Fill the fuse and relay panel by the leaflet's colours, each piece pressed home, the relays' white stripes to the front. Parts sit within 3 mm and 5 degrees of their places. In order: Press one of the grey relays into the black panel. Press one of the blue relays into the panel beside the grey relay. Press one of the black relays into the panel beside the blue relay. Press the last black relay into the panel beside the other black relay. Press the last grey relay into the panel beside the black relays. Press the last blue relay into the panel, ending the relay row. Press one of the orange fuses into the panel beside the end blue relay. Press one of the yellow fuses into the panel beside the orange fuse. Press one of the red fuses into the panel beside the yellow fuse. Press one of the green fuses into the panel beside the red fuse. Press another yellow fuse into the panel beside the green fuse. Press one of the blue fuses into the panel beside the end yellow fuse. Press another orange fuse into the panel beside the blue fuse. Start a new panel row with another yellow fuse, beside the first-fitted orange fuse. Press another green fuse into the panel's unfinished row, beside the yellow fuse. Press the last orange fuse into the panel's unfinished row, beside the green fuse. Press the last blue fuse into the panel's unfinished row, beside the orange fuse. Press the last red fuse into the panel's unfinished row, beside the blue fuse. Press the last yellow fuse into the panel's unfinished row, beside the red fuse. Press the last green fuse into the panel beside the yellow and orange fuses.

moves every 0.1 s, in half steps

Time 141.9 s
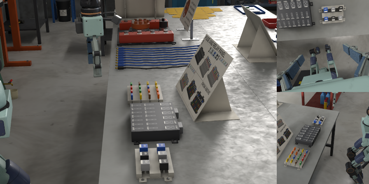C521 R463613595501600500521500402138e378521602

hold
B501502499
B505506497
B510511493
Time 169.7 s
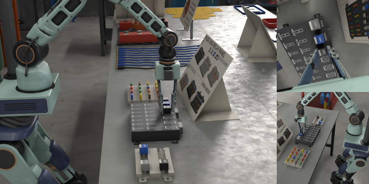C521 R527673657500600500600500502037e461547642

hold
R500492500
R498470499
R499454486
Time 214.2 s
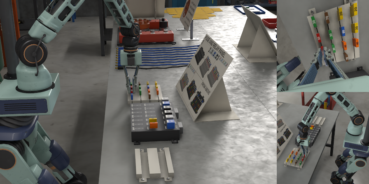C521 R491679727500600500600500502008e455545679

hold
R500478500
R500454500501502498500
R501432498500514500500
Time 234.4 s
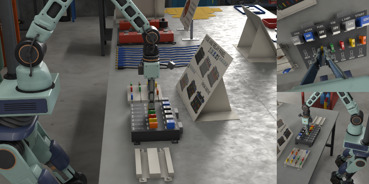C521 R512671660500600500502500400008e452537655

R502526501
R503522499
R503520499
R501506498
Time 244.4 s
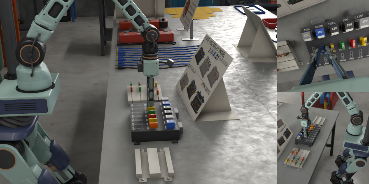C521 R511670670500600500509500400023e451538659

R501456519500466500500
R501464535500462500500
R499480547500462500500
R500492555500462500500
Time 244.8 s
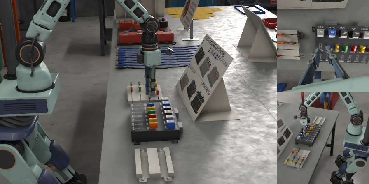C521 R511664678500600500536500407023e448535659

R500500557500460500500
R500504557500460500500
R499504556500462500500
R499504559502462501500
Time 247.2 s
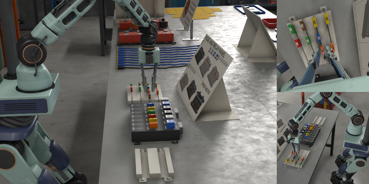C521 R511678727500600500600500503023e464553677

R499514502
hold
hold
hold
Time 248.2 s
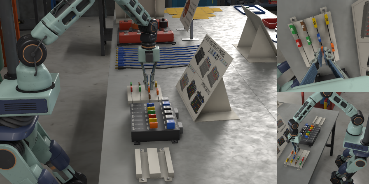C521 R511675728500600500600500502008e463552676

R499448497500526500500
R500450496499534502500
R500452491499536502500
R501460478500538500500
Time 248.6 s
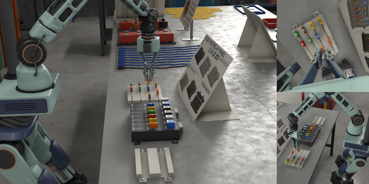C521 R511663726500600501598500479008e457546675

R502470462498540499500
R503482454500538500500
R505492450499538502500
R504498447499538502500
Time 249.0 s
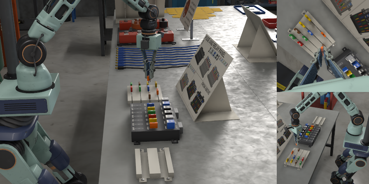C521 R512659717500600500587500451008e453541671

R503502449500538500500
R503502449498538499500
R503502449497538501500
R503504449499538502500
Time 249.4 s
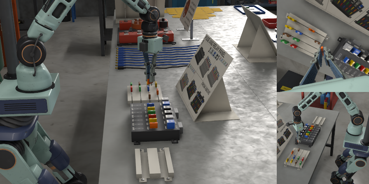C521 R513659706500600500569500428008e451539668

R504502447500540500500
R504502447500540500500
R501504448500538500500
R503506449498538499500
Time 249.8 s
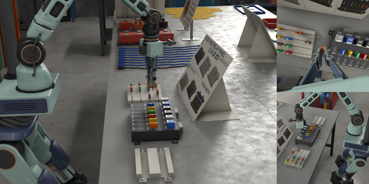C521 R513660695500600500548501412008e449537665

R501508448498538499500
R499514452500538500500
R496522454500538500500
R493528467500534500500
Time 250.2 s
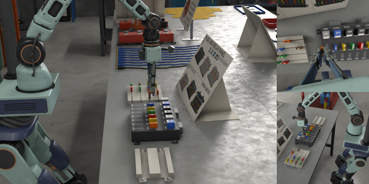C521 R513663683500600500516500401008e449536663

R492530477497530501500
R495520488497518501500
R497506496500506500500
R500500500
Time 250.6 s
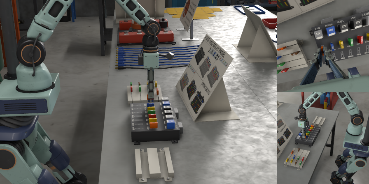C521 R512667680500600500502500400008e450537663

hold
hold
hold
R496508498
R495516497
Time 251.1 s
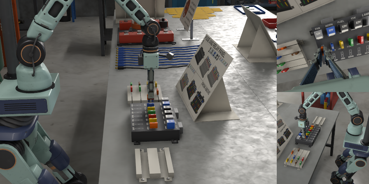C521 R512668680500600500502500400008e450537663

R496522498
R500524500
R500524500
R500526500
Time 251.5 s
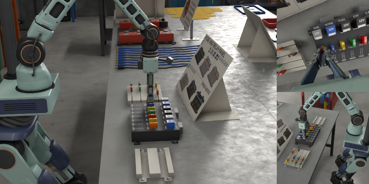C521 R511672679500600500502500400008e452539664

R500522500
hold
R500506500
R500498500
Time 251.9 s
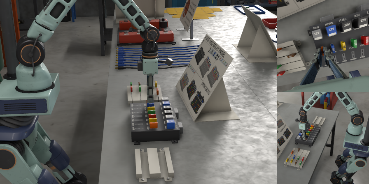C521 R511673679500600500502500400008e453539664

hold
hold
hold
hold
R500498500500500500515
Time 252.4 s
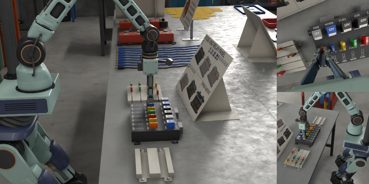C521 R511673679500600500502500400008e453539664

hold
R500498500
hold
R502488501500494500500
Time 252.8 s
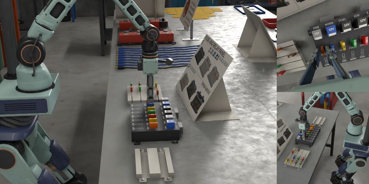C521 R511673679500600500502500400023e453539664

R500468500500480500500
R500456512500470500500
R500460534500464500500
R500474557500462500500
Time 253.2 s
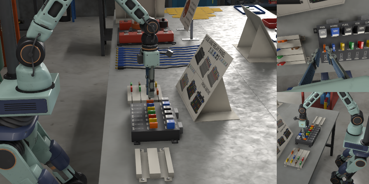C521 R511665683500600500522500402023e449536663

R499488568500462500500
R500498571500460500500
R499504572500460500500
R500504571500462500500
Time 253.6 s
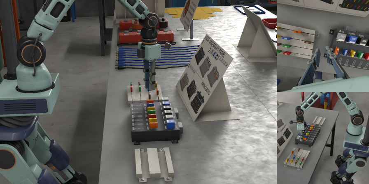C521 R511664698500600500550500414023e450538667

R499504572502462501500
R499502572502460501500
R500502571500462500500
R502502572500462500500
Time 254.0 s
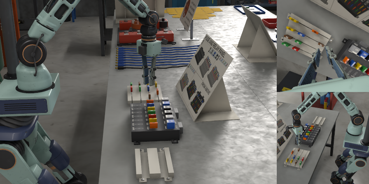C521 R511664714500600500573500432023e454542673

R500504571500462500500
R500504571501462498500
R499504572503462499500
R499506572502462501500
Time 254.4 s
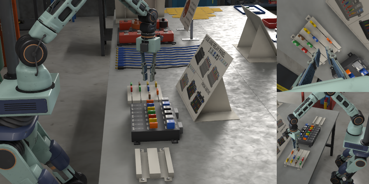C521 R511665730500600500590500456023e457548679

R501508569500462500500
R500512571501460498500
R498520570501460498500
R498526561502464501500
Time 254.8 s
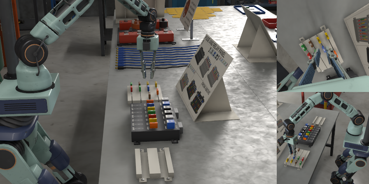C521 R511668746500600500599500485023e461556687

R502530547502468501500
R500524530501476498500
R500512512501488498500
hold
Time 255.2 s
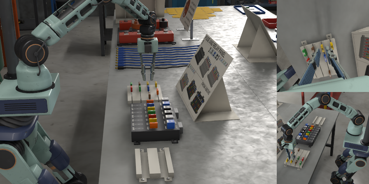C521 R511673753500600499600500502023e464562691

hold
hold
R497514501
R496530500
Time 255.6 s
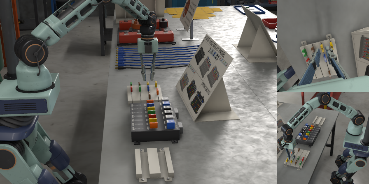C521 R511674753500600500600500503023e464562691

R497534501
R499526502500500500477
R500512500
hold
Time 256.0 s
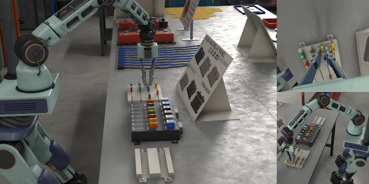C521 R510679753500600500600500503009e465565692

hold
hold
R500478500
R500454500500502500500
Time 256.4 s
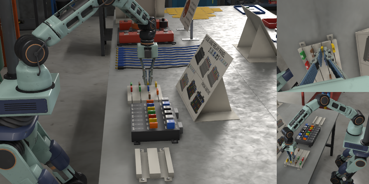C521 R511678753500600500600500503008e465564692

R499430497500512500500
R498420487500522500500
R496426457500528500500
R494448424499532502500
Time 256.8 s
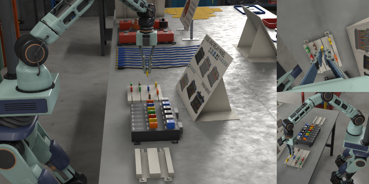C521 R510662749501600500599499488008e459554687

R494474403499534502500
R492494398499532502500
R493502393499532502500
R493502393499532502500
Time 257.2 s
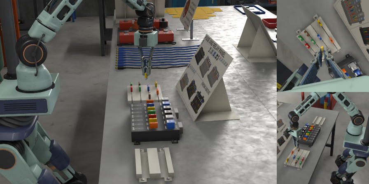C521 R509659726500600501593500464008e453542675

R493502393499532502500
R493502393497532501500
R493502393497534501500
R493502393500532500500
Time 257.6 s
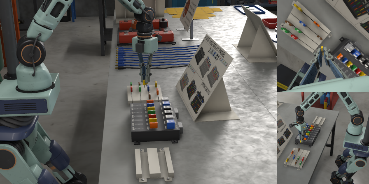C521 R507659706500600500583500445008e448536665

R493502393500532500500
R493500393499532502500
R492502395499532502500
R493502393497532501500
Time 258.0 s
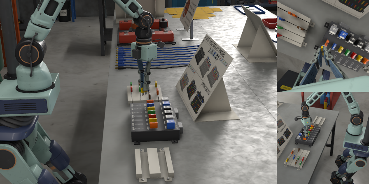C521 R505660679500600501565501424008e442532656

R493502396497534501500
R493502396500532500500
R493502393500532500500
R493502393498532499500
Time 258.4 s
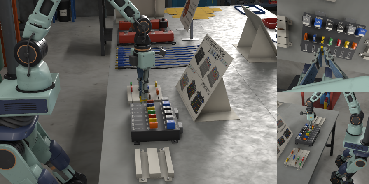C521 R504660655500600501544501410008e439530649

R493502396497532501500
R493502393499532502500
R491512397500532500500
R488524409500532500500
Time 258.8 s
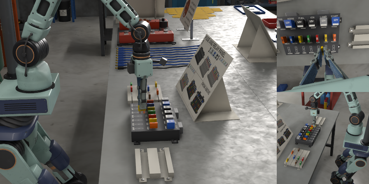C521 R502661632500600501521501402008e439530643

R486532435497530501500
R489532462497526501500
R493522484498516499500
hold
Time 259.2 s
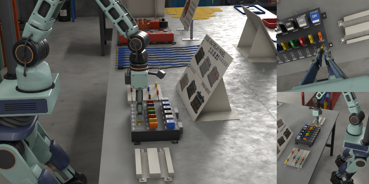C521 R499667622500600500502500400008e442533639

hold
hold
hold
hold
R499506497
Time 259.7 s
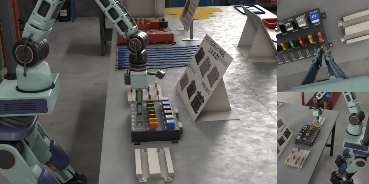C521 R499667622500600500502500400008e442532639

R498514495
R500520496
R501524498e514512487
R500524500
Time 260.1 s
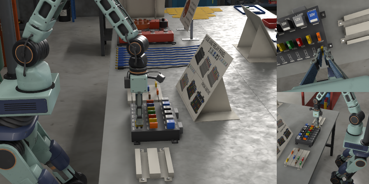C521 R499671621500600500502500400008e444534638

R503526499
R503524499
hold
R503506499
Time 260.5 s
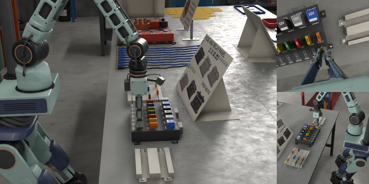C521 R499673621500600500502500400008e446535637

R502500501
R502498501
hold
hold
R503498499500500500515
